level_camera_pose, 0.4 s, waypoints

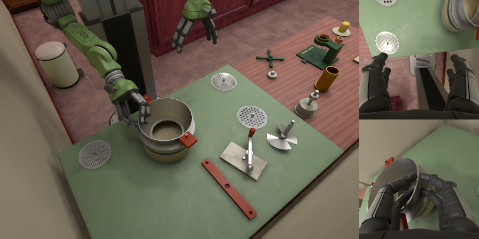R -142 575 429, 49 49 -72, -85 45 -28, 3, tips 18 -11 146, 18 9 145, -18 9 145, -18 -10 146. L 43 472 702, -4 99 -15, -87 -11 -48, 126, tips 18 74 147, 18 -74 147, -18 -74 147, -18 74 147. Base. Camera 707, -2 80 60, 100 3 0
R465644357549549428415545472003t500500500i500500500m500500500r500500500 L511618425496599485413489452126t500500500i500500500m500500500r500500500 B500500500

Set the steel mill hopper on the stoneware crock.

R464644357549549428415545472013t500496501i500505501m500509503r500496500 L511618426
